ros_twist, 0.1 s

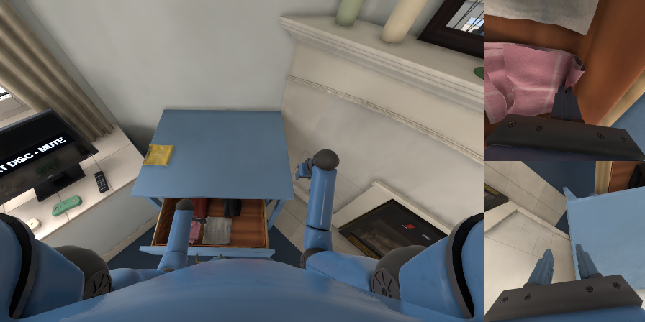R 489 -276 287, 27 0 -96, 0 100 0, 44. L 273 295 29, -41 21 -89, -91 0 42, 2. Base. Head 0 56. Camera 101 0 987, 56 0 -83, 0 -100 0

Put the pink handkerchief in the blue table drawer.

right_twist: {linear: {x: 0.000, y: 0.000, z: 0.000}, angular: {x: 0.00, y: 0.00, z: 0.00}}
right_gripper: {position: 0.044}
left_twist: {linear: {x: -0.007, y: 0.000, z: 0.005}, angular: {x: 0.00, y: 0.00, z: 0.04}}
left_gripper: {position: 0.017}
cmd_vel: {linear: {x: 0.000, y: 0.000}, angular: {z: 0.00}}
head: {pan: 0.00, tilt: 0.00}
